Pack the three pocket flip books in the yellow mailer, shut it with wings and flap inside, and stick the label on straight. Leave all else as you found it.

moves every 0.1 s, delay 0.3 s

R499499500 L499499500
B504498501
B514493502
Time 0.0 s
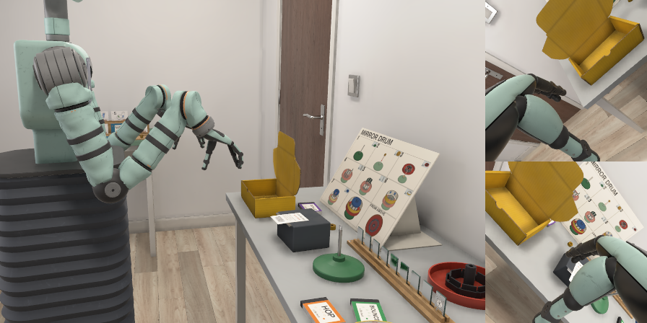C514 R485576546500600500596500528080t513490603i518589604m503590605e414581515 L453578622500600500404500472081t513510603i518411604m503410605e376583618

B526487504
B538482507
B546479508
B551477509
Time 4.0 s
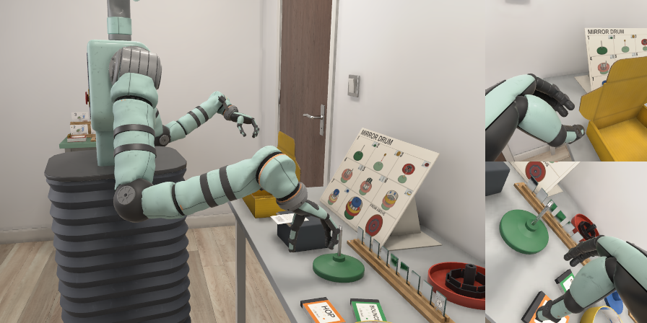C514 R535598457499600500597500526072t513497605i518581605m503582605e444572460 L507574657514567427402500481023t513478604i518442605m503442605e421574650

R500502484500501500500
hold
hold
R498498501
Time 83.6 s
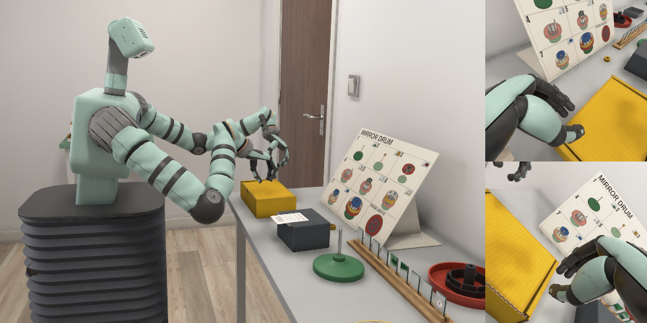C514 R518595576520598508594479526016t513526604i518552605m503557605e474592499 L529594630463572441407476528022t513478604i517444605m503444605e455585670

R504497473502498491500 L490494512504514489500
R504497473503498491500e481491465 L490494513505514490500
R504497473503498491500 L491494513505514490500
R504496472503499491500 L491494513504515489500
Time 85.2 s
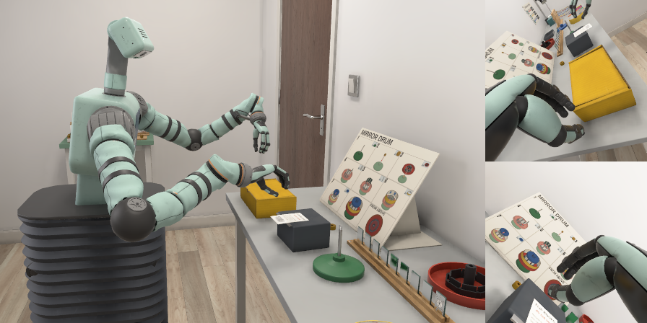C514 R526591537560577523572436528019t513523605i518556606m503555605e442582458 L517588652486597482447508585022t513478604i517444605m503444605e450583680

hold
R499498501 L499499501
hold
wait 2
B494499492
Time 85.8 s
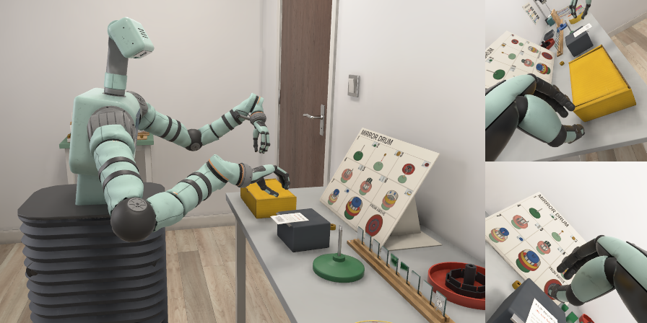C514 R526591537560577523572436528019t513523605i518556606m503555605e442582459 L517588652487598482447508585022t513478604i517444605m503444605e450583680

B482498477
B473498467
B474497468
B485498481
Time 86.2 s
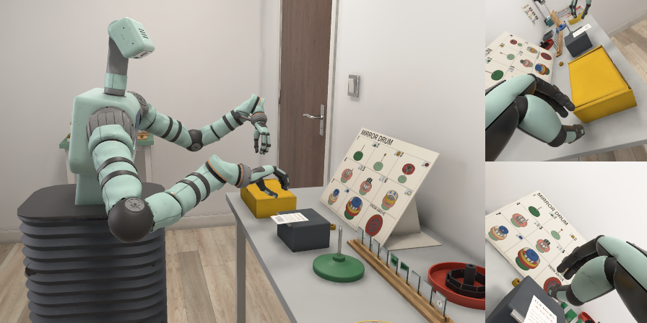C514 R524592534560577522573437527019t513523605i518556606m503555605e440582458 L517589649486597482449508586022t513478604i517444605m503444605e450583679

hold
hold
hold
hold
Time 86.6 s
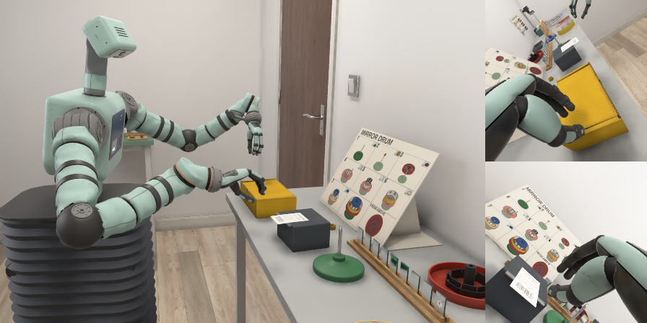C514 R509590521562576518574435521019t513523605i518556606m503555605e420582452 L511587636486598484456508589022t513478604i517444605m503444605e449583671

hold
hold
hold
hold
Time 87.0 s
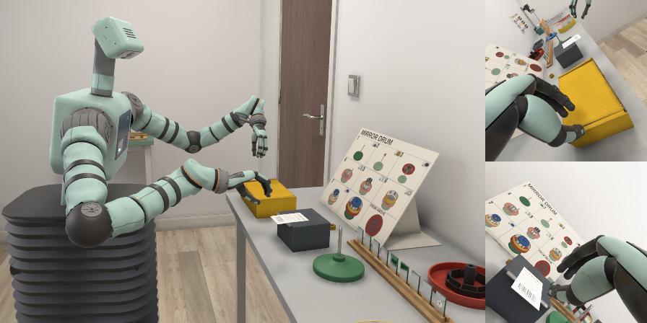C514 R512591522561577517574436521019t513523605i518556606m503555605e420582452 L514588637485597484456508589022t513478604i517444605m503444605e449583671

hold
R503512502500500498500
R506525503501500496500
R508531504502501496500
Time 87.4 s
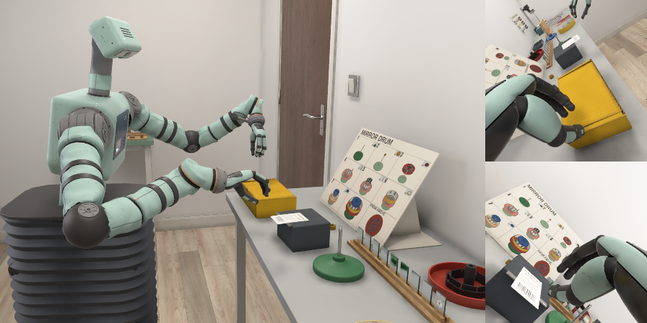C514 R511591522561577517574436521019t513523605i518556606m503555605e420582452 L513588637485597484456508589022t513478604i517444605m503444605e449583671

R510532504502501496500
R513523505500500497500
R514511505500500498500
R514503504
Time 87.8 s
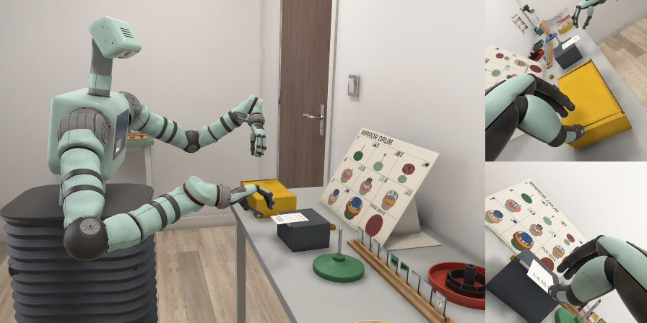C514 R515603523565574518571432519019t513523605i518556606m503555605e418591457 L513588637485598484456508589022t513478604i517444605m503444605e449583671

R512499504
R506499502
R501498501
hold
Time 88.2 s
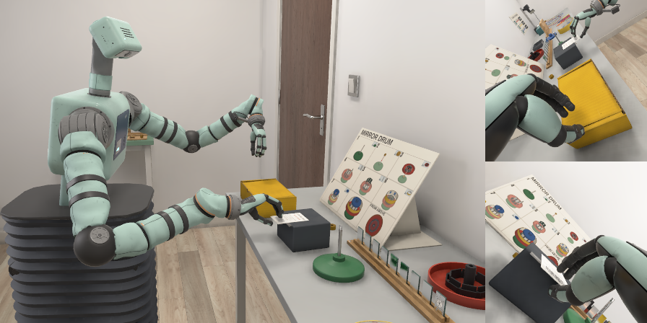C514 R522608525567572519569430519019t513523605i518556606m503555605e421598464 L513588637485598484456508589022t513478604i517444605m503444605e449583671

Rt500504500i500496500m500497500
Rt500506500i500494500m500495500
Rt500506500i500494500
Rt500506500i500493500m500495500
Rt500505500i500493500m500495500
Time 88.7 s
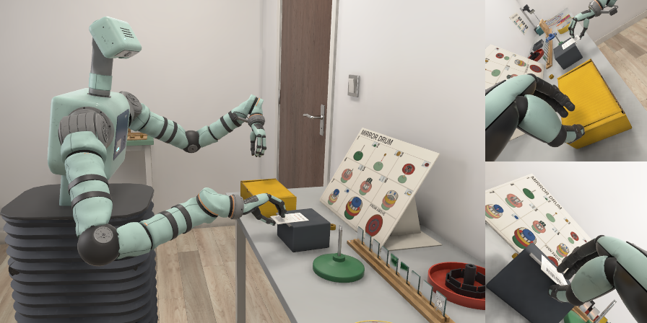C514 R523608526567572519569430519016t513525605i518554606m503554605e422598464 L513588637485598484456508589022t513478604i517444605m503444605e449583671

Rt500505500i500493500m500495500
Ri500498499m500495500
Rt500501499
Rt500507498i499494498m500498499
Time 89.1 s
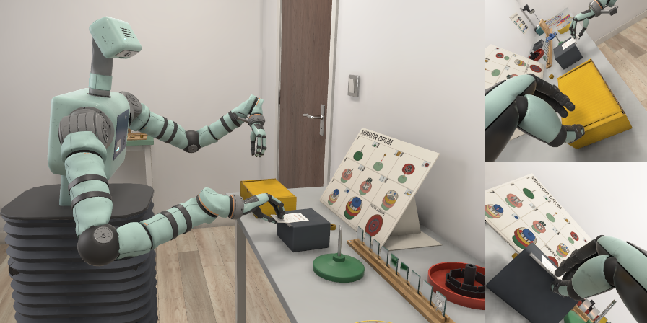C514 R523608526567572519569430519004t513531605i518547606m503548605e422598464 L513588637485598484456508589022t513478604i517444605m503444605e449583671

Rt501511496i499491497m500497498
Rt501514495i499490497m500496497
hold
Rt501511496i499490496
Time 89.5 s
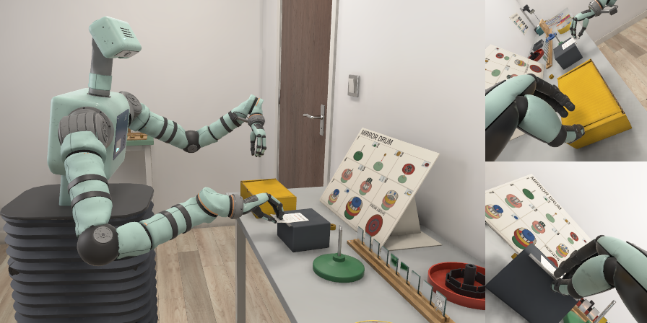C514 R523607526567572519569430519002t513531605i518546606m503547606e422598464 L513588637485598484456508589022t513478604i517444605m503444605e449583671

Rt501509497m501495498
hold
R499499500
R498491499e505492494 L501499498
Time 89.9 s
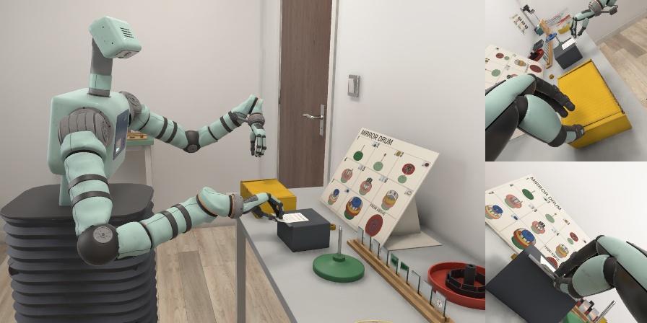C514 R523607526567571519569430519000t513534604i518545606m503547605e422598464 L513588637485598484456508589022t513478604i517444605m503444605e449583671

R496480499 L504500497500499500500
R493467498 L504500496
R492459499 L504499496500499499500
R492457506500500499500 L505500496
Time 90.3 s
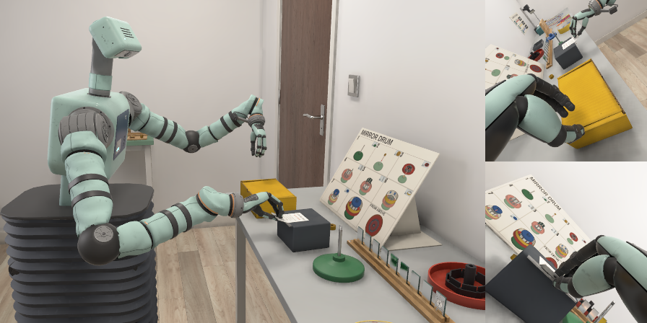C514 R523606526567572519569430519000t513535604i518545606m504545605e422597463 L513588637485597484455508589022t513478604i517444605m503444605e449583671

R492460515500500497500e517490501 L506502496500498500500
R494476530501501494500e517511518 L507502496
R496493543502501492500 L508501495500499500500
R496502549502501492500 L508501495500498500500
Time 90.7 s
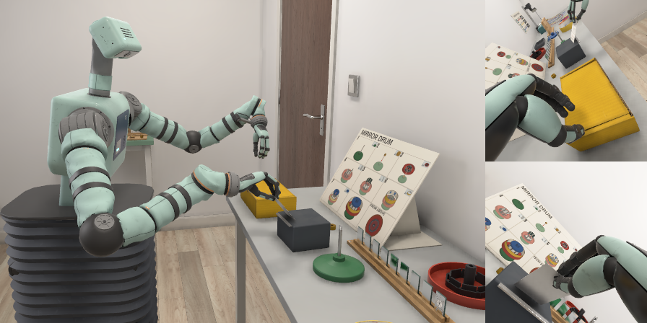C514 R520590526567571519569430519000t513535604i518543605m504545605e426589458 L516589635485598483454508589022t513478604i517444605m503444605e451583669

R496504550502501491500 L507502495
R496504550503501491500e507528547 L507501495500498499500
R496504550503501491500e506522545 L507501495
R496505549502501491500 L506501495500499500500
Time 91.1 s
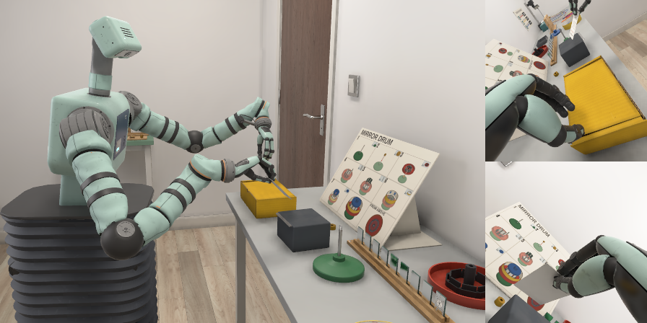C514 R518585546576563519561422516000t513535604i518543605m504545605e434603478 L520591632485597483451508587022t513478604i517444605m503444605e453582665

R496505549502500491500 L506501495500498500500
R496504549502500491500e503510543 L505500496
R496504548502501492500e505505542 L505500496
R497505548503501492500e504502541 L504500496500499500500
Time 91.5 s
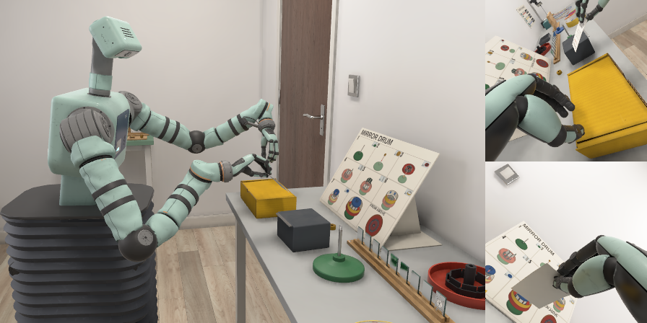C514 R518587568584551519549414512000t513535604i518543605m504545605e435612499 L524592630485597482450508586022t513478604i517444605m503444605e455582662

R497505547503500491500e504499541 L503500496
R496504544502500492500e505496537 L503499497501499499500
R496502537501500493500 L503499497
R497501521
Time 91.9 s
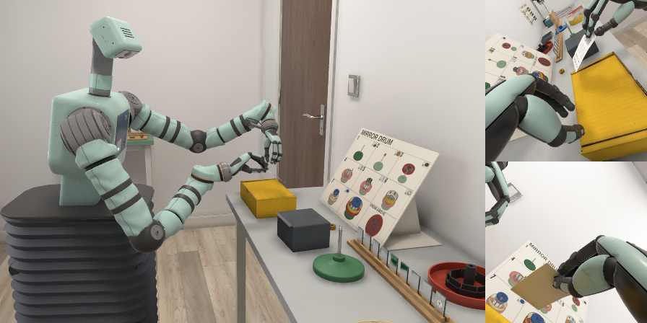C514 R517589588589540519540409508000t513535604i518543605m504545605e436614513 L526593629486597482448508585022t513478604i517444605m503444605e456581660

R499499506
hold
hold
hold
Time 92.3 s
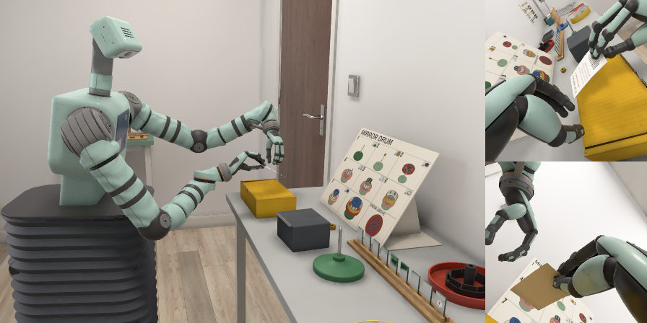C514 R516591604593531519530405507000t513535604i518543605m504545605e438612526 L528593628486598483448508585022t513478604i517444605m503444605e457580659

hold
R499499498
hold
hold
R499498498
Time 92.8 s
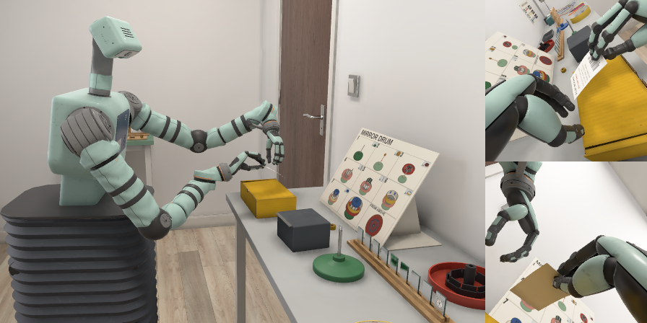C514 R517591604593531520530405507000t513535604i518543605m504545605e438612526 L528593628487598483448508585022t513478604i517444605m503444605e457580659

Rt502508497i499493498m500496498
hold
R497506499502501500500 L499500493500499500500
R494518498505501501500 L499505484500498500500
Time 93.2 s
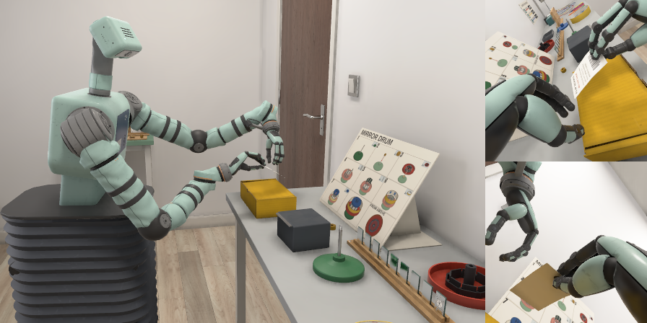C514 R517591604593531520530405507000t513535604i518543605m504545605e438612526 L528593628487598483448508585022t513478604i517444605m503444605e457581659

R493522497506500501500 L499510476500498500500
R496517498 L500514470500498500500
R497513498501501501500 L500515469
R496512498500501502500 L501515470e500509479
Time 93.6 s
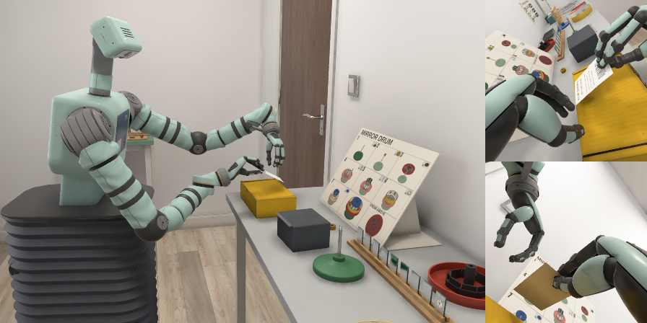C514 R515598603593531521531405501000t513535604i517543606m504544604e435614526 L528596622487598482446508584022t513478604i517444605m503444605e456583656

R495512498498500506500 L501514474
R496510498497500512500 L500511479
R497506499497500512500 L499509487
L499509495
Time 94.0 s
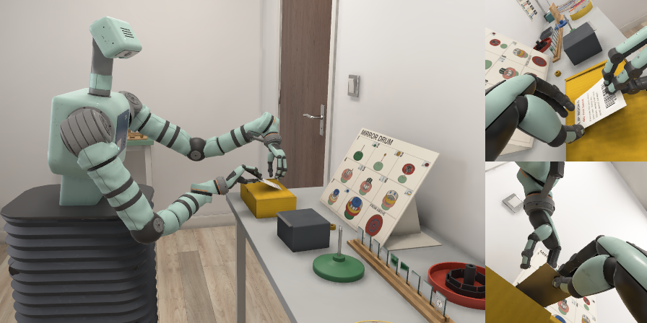C514 R514603603592533520534406501000t513535604i517543606m504544604e433615527 L529603610487597482445508583022t513478604i517444605m503444605e456586650

L499509499
L499506500
L499504500
Lt499500501
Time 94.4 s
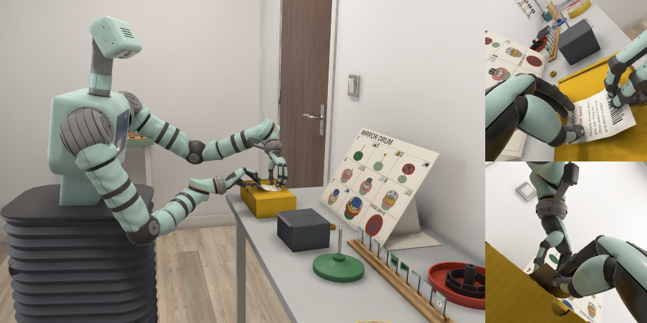C514 R513607602587545519546411504000t513535604i517543606m504544604e430616527 L529608606487597482445508583022t513478604i517444605m503444605e455589646

hold
hold
L497493503
L495484509t499501501
